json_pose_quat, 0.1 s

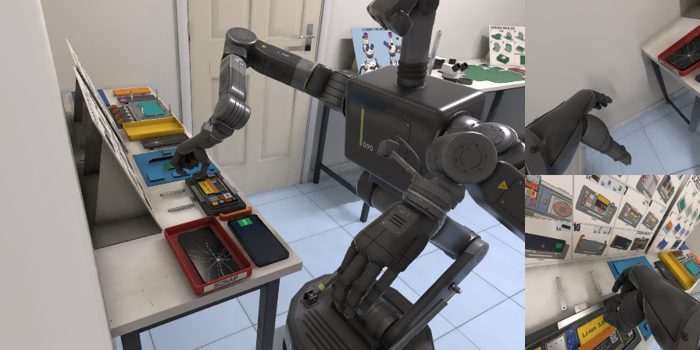R 511 -274 836, 10 9 -99, 63 -77 -1, 7, tips 17 31 107, 18 63 108, 6 43 74, -10 40 66, -21 39 59. L 453 302 939, 0 0 -100, -100 0 0, 96, tips 15 12 123, 21 -106 124, 4 -106 125, -13 -107 122, -28 -104 102. Base. Camera 815 553 1341, -47 -73 -49, -85 52 6
{"right": {"position": [0.511, -0.274, 0.836], "rotation": [0.028, -0.940, -0.335, -0.064], "gripper": 0.007, "thumb": [0.017, 0.031, 0.107], "index": [0.018, 0.063, 0.108], "middle": [0.006, 0.043, 0.074], "ring": [-0.010, 0.040, 0.066], "little": [-0.021, 0.039, 0.059]}, "left": {"position": [0.453, 0.302, 0.939], "rotation": [0.001, 0.707, -0.707, 0.000], "gripper": 0.096, "thumb": [0.015, 0.012, 0.123], "index": [0.021, -0.106, 0.124], "middle": [0.004, -0.106, 0.125], "ring": [-0.013, -0.107, 0.122], "little": [-0.028, -0.104, 0.102]}, "base": [0.000, 0.000, 0.000]}

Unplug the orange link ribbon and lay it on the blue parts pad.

{"right": {"position": [0.502, -0.274, 0.836], "rotation": [0.033, -0.907, -0.415, -0.060], "ring": [-0.010, 0.041, 0.066]}, "left": {"position": [0.453, 0.301, 0.939], "rotation": [0.000, 0.707, -0.707, -0.001]}}
